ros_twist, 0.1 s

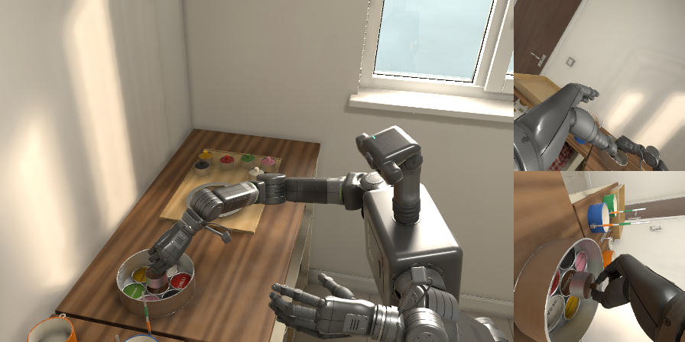R 693 -53 936, 65 -17 -74, 26 97 0, 3, tips 15 34 124, 16 59 125, 7 45 63, -10 43 56, -22 42 51. L 354 302 1218, 59 -80 -14, -79 -53 -29, 96, tips 15 12 123, 21 -106 124, 4 -106 125, -13 -107 122, -28 -104 102. Base. Camera 465 926 1858, -4 -84 -53, -100 4 1

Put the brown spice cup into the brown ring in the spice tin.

right_twist: {linear: {x: -0.005, y: -0.003, z: -0.045}, angular: {x: 0.00, y: 0.00, z: 0.00}}
right_gripper: {position: 0.000}
right_thumb: {thumb_x: 0.000, thumb_y: 0.000, thumb_z: 0.000}
right_index: {index_x: 0.000, index_y: 0.000, index_z: 0.000}
right_middle: {middle_x: 0.000, middle_y: 0.000, middle_z: 0.000}
right_ring: {ring_x: 0.000, ring_y: 0.000, ring_z: 0.000}
right_little: {little_x: 0.000, little_y: 0.000, little_z: 0.000}
left_twist: {linear: {x: 0.000, y: 0.000, z: 0.000}, angular: {x: 0.00, y: 0.00, z: 0.00}}
left_gripper: {position: 0.096}
left_thumb: {thumb_x: 0.000, thumb_y: 0.000, thumb_z: 0.000}
left_index: {index_x: 0.000, index_y: 0.000, index_z: 0.000}
left_middle: {middle_x: 0.000, middle_y: 0.000, middle_z: 0.000}
left_ring: {ring_x: 0.000, ring_y: 0.000, ring_z: 0.000}
left_little: {little_x: 0.000, little_y: 0.000, little_z: 0.000}
cmd_vel: {linear: {x: 0.000, y: 0.000}, angular: {z: 0.00}}
